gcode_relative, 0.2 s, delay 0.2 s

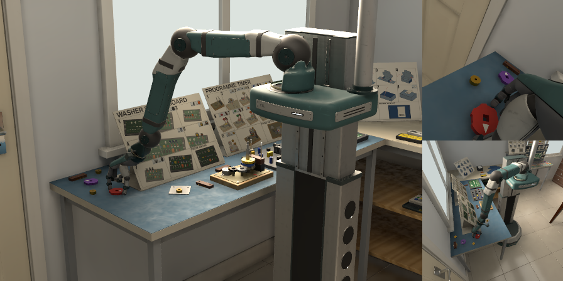R 320 -550 796, 20 3 -98, 13 -99 0, 37, tips 15 11 124, 15 83 126, 6 44 74. Base. Camera 1496 1144 1625, -66 -68 -31, -72 70 -1

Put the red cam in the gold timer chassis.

G91 G1 X-0.1 Y0.5 Z0.0 A0.1 B0.0 C0.5 S39.9
